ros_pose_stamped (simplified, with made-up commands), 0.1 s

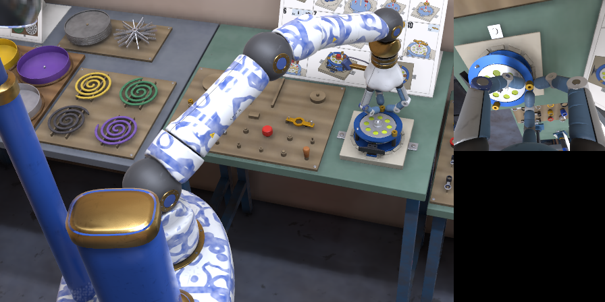R 476 -476 54, 1 -1 -100, 58 -81 1, 18, tips 0 -17 133, 15 9 133, -14 9 133. Base. Camera -878 -301 1317, 69 11 -71, 5 -99 -10
pose: {position: {x: 0.4757, y: -0.4765, z: 0.0538}, orientation: {x: 0.952, y: 0.307, z: 0.001, w: 0.006}}
gripper: {position: 0.0181}
thumb: {thumb_x: 0.0000, thumb_y: -0.0171, thumb_z: 0.1329}
index: {index_x: 0.0148, index_y: 0.0086, index_z: 0.1329}
middle: {middle_x: -0.0145, middle_y: 0.0088, middle_z: 0.1327}
base: {forward: 0.0000, left: 0.0000, turn_left: 0.000}

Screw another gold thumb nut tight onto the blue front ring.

pose: {position: {x: 0.4757, y: -0.4765, z: 0.0535}, orientation: {x: 0.840, y: 0.543, z: -0.001, w: 0.005}}
gripper: {position: 0.0183}
thumb: {thumb_x: 0.0000, thumb_y: -0.0172, thumb_z: 0.1329}
index: {index_x: 0.0151, index_y: 0.0088, index_z: 0.1331}
middle: {middle_x: -0.0143, middle_y: 0.0088, middle_z: 0.1327}
base: {forward: 0.0001, left: -0.0001, turn_left: 0.000}
